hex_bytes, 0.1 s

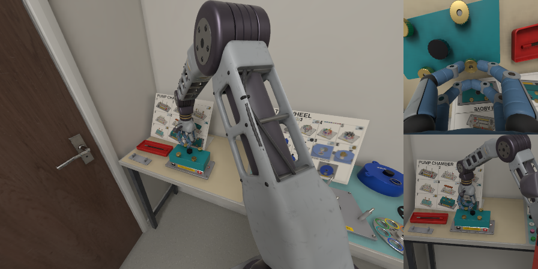R -77 444 599, 0 100 1, -85 0 52, 17, tips 18 -16 146, 18 17 146, -18 5 142, -18 -4 141. Base. Head -18 33. Camera 541, 0 54 84, 100 0 0

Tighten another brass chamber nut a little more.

7FE7F98007FF7FE807F9F800800800800800800800800800800800800800800800800800
